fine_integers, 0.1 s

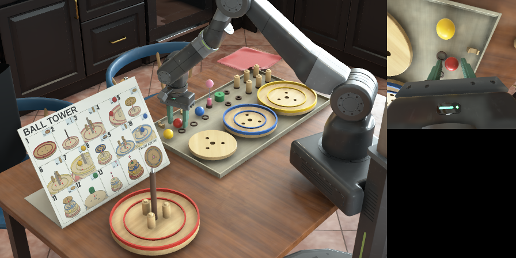R 541 334 29, 0 0 -100, 81 58 0, 47. Base. Camera -1066 1063 1152, 75 -37 -55, -44 -90 -1
54136,33429,2897,-14392,-27920,-53,4656,0,0,0

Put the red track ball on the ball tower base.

54192,33411,2891,-14390,-27915,19,102,2,3,1
